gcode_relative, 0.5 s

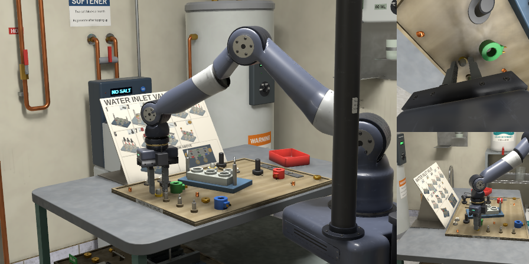R 495 373 32, 0 1 -100, 0 -100 -1, 28. Base. Camera -988 910 501, 90 -40 -19, -41 -91 -2

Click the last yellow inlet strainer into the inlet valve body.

G91 G1 X-0.1 Y0.0 Z-1.3 A-0.3 B-0.4 C0.0 S7.2
